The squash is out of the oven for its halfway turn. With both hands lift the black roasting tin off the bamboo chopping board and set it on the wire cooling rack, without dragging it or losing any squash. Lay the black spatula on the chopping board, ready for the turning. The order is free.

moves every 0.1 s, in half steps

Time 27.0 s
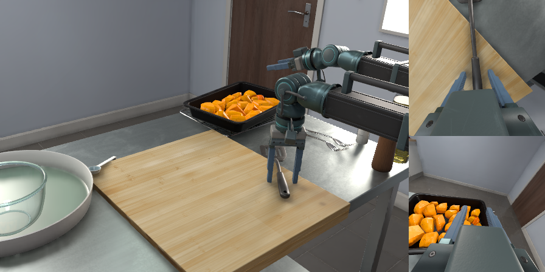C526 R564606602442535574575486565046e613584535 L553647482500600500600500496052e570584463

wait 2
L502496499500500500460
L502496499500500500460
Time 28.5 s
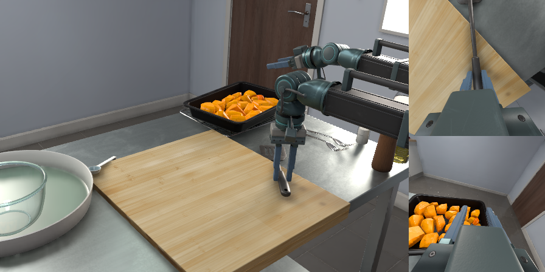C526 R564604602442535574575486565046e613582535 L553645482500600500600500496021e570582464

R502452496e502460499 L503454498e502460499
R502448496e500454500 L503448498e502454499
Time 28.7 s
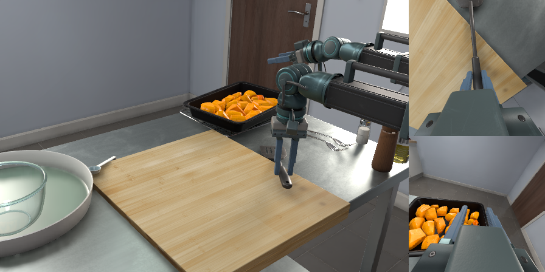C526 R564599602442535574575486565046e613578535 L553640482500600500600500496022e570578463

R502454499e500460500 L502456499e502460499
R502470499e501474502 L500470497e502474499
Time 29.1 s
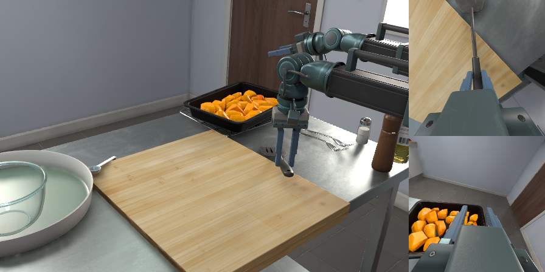C526 R564594602442535574575486565046e613572535 L553635482500600500600500496021e570572463

hold
hold
L488496489501496502500
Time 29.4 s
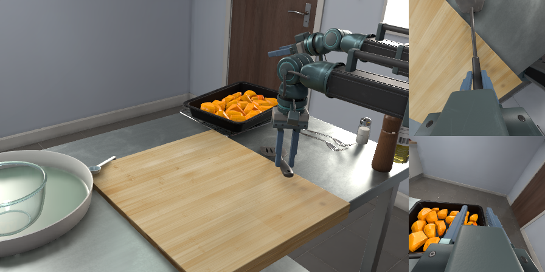C526 R564595602442535574575486565046e613572535 L553635482500600500600500496021e570572463

L468496478501490502500
L445496463503480500500
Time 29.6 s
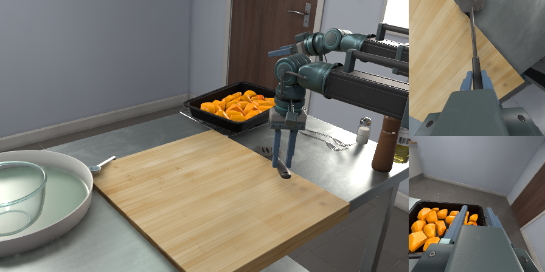C526 R564595602442535574575486565046e613572535 L550635480500600500600500499021e568572461

L424496451503472500500
L410498441506468501500
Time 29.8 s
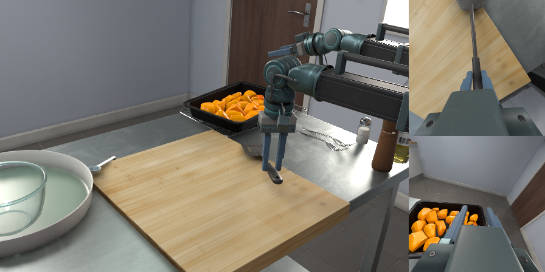C526 R564595602442535574575486565046e613572535 L542635475500600502600500509021e561572457

L403496438504468502500
L410496441504470502500
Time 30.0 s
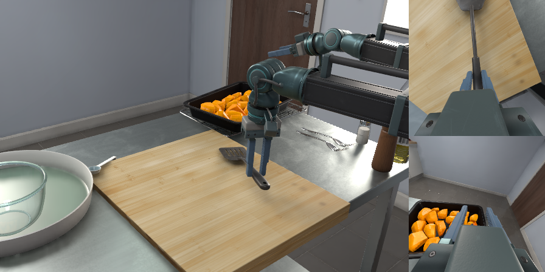C526 R564595602442535574575486565046e613572535 L531635469499600503598500521021e552572450

L420496448504474502500
L442496462504482502500
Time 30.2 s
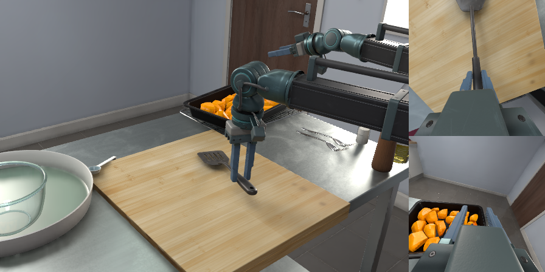C526 R564595602442535574575486565046e613572535 L522635463498600505595500531021e544572445

L463496475503488500500
L484496487
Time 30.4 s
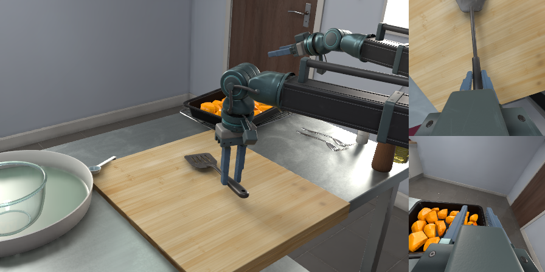C526 R564595602442535574575486565046e613572535 L518635460498600506594500535021e540572443

hold
hold
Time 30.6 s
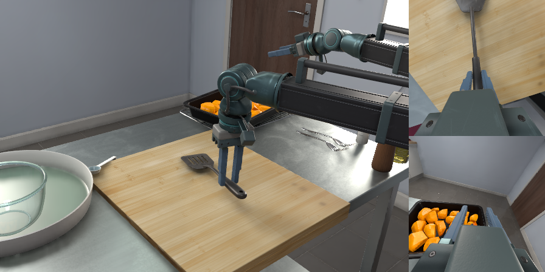C526 R564595602442535574575486565046e613572535 L517635460498600506593500536021e540572442

R503496498 L503498498
R502506496e500512500 L502508496e502512499
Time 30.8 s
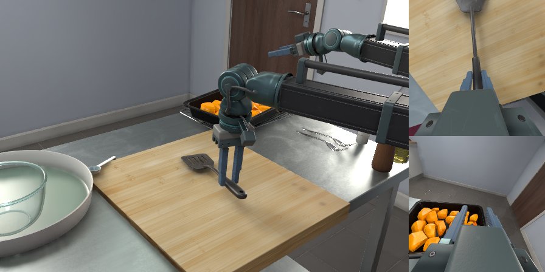C526 R564595602442535574575486565046e613572535 L517635460498600506593500536021e540572442

R502522496e500528500 L500522497e500528500
R500536497e498538501 L502538499e500538503
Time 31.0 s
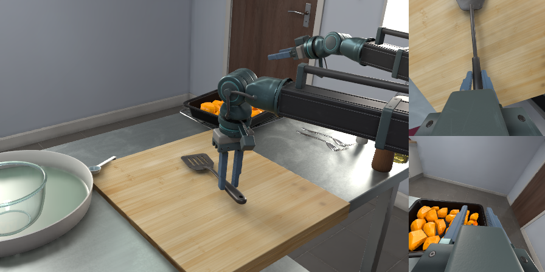C526 R564598602442535574575486565046e613575535 L517639460498600506593500536021e540575442

R502542499e500544503 L502544499e501544502
R503538498e500542500 L503540498e501542502
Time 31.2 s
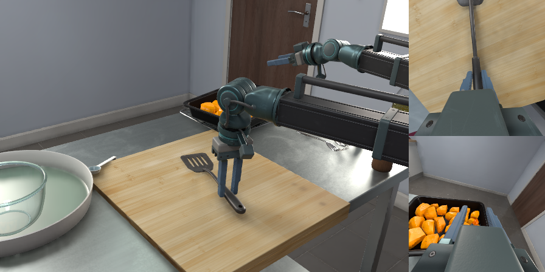C526 R564603602442535574575486565046e613580535 L517644460498600506593500536022e540580442

R503522498e500528500 L502524496e500528500
hold
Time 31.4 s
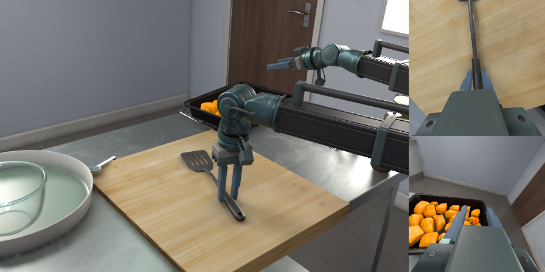C526 R564606602442535574575486565046e613583535 L517646460498600506593500536021e540583442

hold
R500496497
L502498499
hold
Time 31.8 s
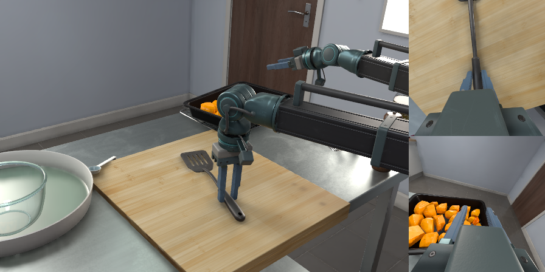C526 R564606602442535574575486565046e613583535 L517646460498600506593500536021e540583442

L502498499500498500534
hold
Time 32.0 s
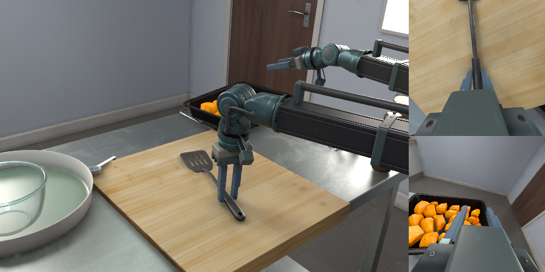C526 R564606602442535574575486565046e613583535 L517646460498600505593500537021e540583442

L502498499501500502500
hold
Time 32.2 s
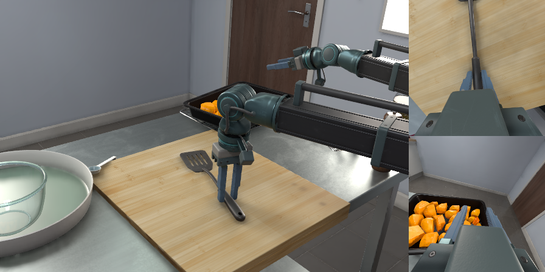C526 R564606602442535574575486565046e613583535 L517646460498600506593500536021e540583442

hold
hold
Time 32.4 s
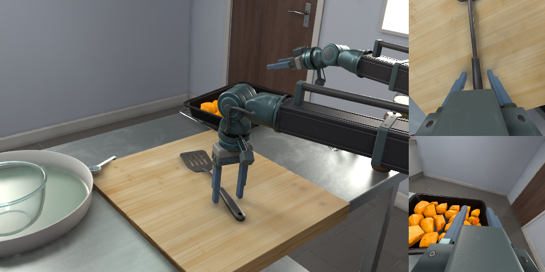C526 R564606602442535574575486565046e613583535 L517646460497600506593500536055e540583442

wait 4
R503494498 L502496499
R503484498e500488500 L502486499e498488501
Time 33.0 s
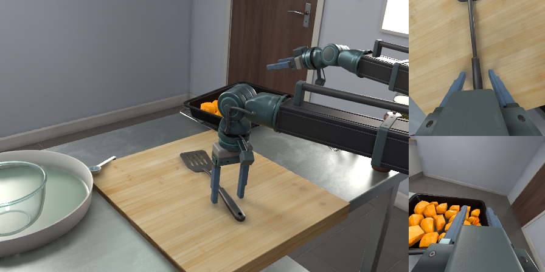C526 R564605602442535574575486565046e613583535 L517646460497600506593500536055e540583442

R502468499e500472500 L502468499e498472501
R500450497e500460500 L502452496e498460501
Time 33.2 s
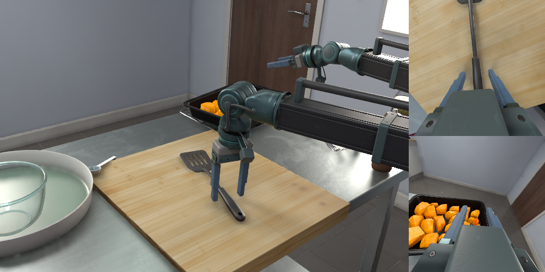C526 R564604602442535574575486565046e613580535 L517644460497600506593500536055e540580442

R502440496e500454497 L502442496e500454500
R502436496e503456498 L500438497e499456498
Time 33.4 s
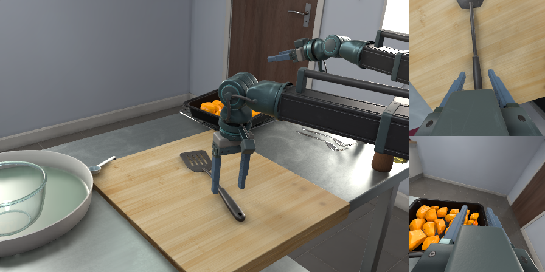C526 R564599602442535574575486565046e613575535 L517639460497600506593500536055e540575442

R502442499e502456499 L502440499e498456501
R502444499e500456500 L502438499e498456501
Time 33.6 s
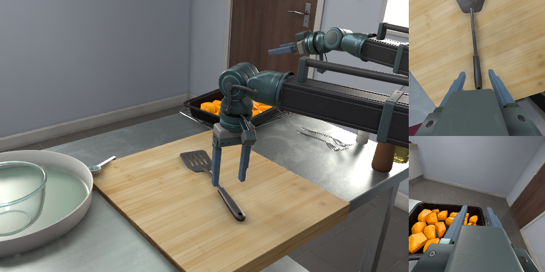C526 R564593602442533574575486565046e614570535 L517634460497600506593500536055e540570442

R503446498e500456500 L502440499e498456501
R502446496e500456500 L502440499e498456501
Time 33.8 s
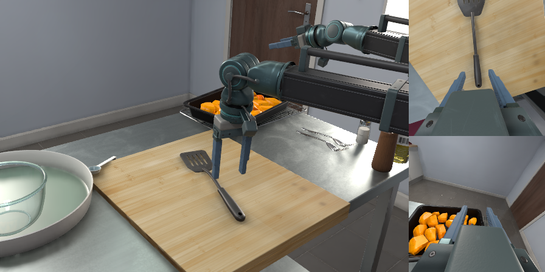C526 R564587602442533574575486565046e614565535 L517628460497600506593500536055e540565442

R502454496e498456501 L502446496e498456501
R502466499e498464504 L502460496e498464504
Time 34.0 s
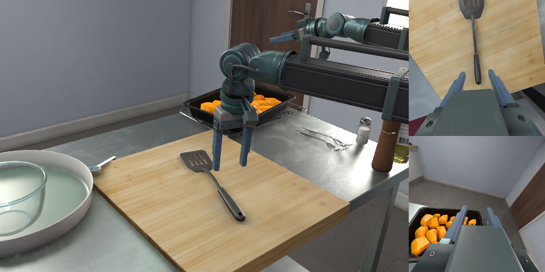C526 R564583602442534574575486565046e613560535 L517624460497600506593500536055e540560442

hold
hold
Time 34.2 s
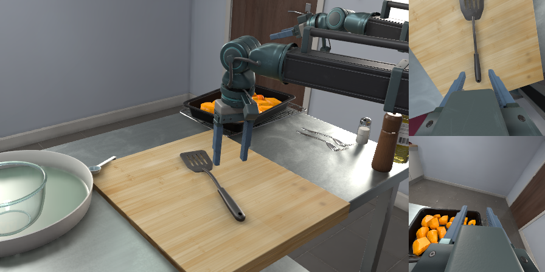C526 R564580602442535574575486565046e613558536 L517621460497600506593501536055e540558442

R502498496 L502500499
hold
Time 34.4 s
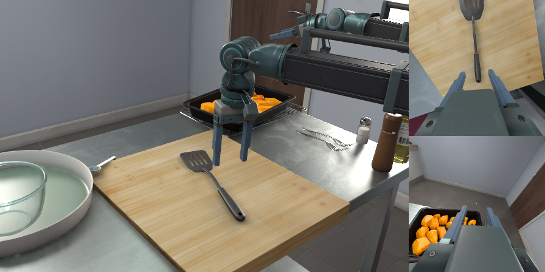C526 R564581602442535574575486565046e613558536 L517621460497600506593500536055e540558442

hold
hold
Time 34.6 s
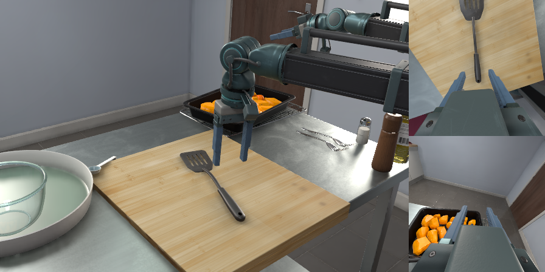C526 R564581602442535574575486565046e613558535 L517621460497600506593500536055e540558442

hold
hold
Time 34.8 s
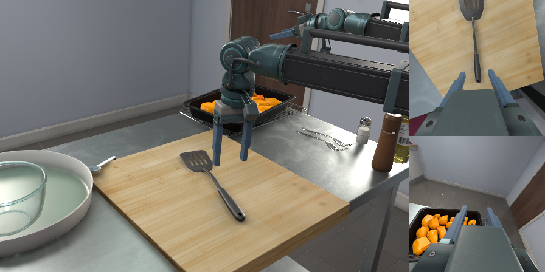C526 R564581602442535574575486565046e613558535 L517621460497600506593500536055e540558442

hold
hold
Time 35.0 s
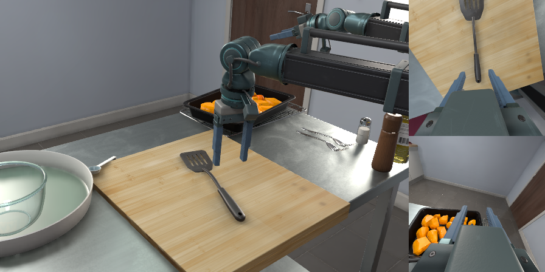C526 R564581602442535574575486565046e613558535 L517621460497600506593500536055e540558442

hold
hold
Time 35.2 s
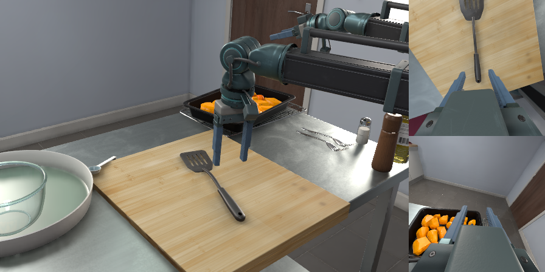C526 R564581602442535574575486565046e613558535 L517621460497600506593500536055e540558442

done
